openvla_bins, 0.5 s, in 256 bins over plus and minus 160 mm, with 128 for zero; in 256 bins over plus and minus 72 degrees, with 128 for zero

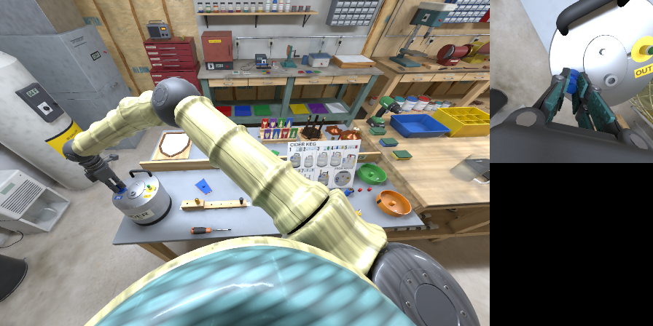R -594 107 761, 0 67 75, 80 45 -40, 15. Base. Head -20 48. Camera 866, 0 -67 -74

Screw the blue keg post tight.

128 128 128 128 140 141 59 128 128 128 128 128
